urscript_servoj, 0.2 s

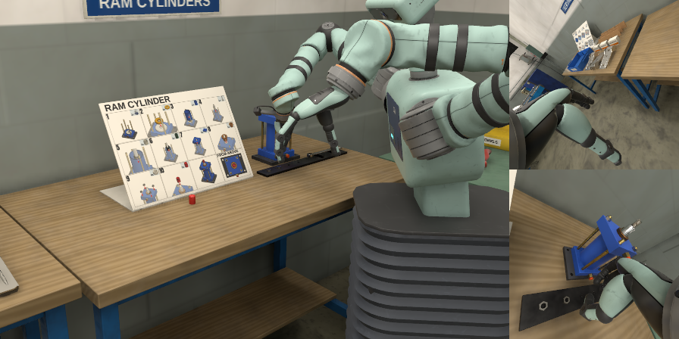R joints 114 79 -118 128 -138 115 -58, 402 -348 93, 0 -1 -100, -4 -100 1, 11, tips 14 22 90, 14 56 91, 5 36 62. L joints 74 147 -50 132 129 -69 57, 329 436 308, 0 0 -100, -94 -35 0, 81, tips 13 10 103, 18 -89 104, 3 -90 105. Torso joints 203. Base. Camera 346 1295 576, 8 -94 -33, -100 -9 1
servoj([1.9942, 1.3839, -2.0518, 2.2283, -2.4097, 2.0062, -1.0120]) # right
rq_move(219) # right
set_thumb([0.014, 0.022, 0.090]) # right
set_index([0.014, 0.056, 0.091]) # right
set_middle([0.005, 0.036, 0.062]) # right
servoj([1.2864, 2.5659, -0.8700, 2.2961, 2.2496, -1.2103, 0.9986]) # left
rq_move(0) # left
set_thumb([0.013, 0.010, 0.103]) # left
set_index([0.018, -0.089, 0.104]) # left
set_middle([0.003, -0.090, 0.105]) # left
set_torso([0.203])
set_base([0.000, 0.000, 0.0000])

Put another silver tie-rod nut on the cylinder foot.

servoj([1.9038, 1.3622, -2.0741, 2.2563, -2.5083, 1.8901, -0.9851]) # right
set_index([0.014, 0.055, 0.091]) # right
servoj([1.2869, 2.5663, -0.8714, 2.2964, 2.2489, -1.2096, 0.9980]) # left
set_base([0.000, 0.000, 0.0005])
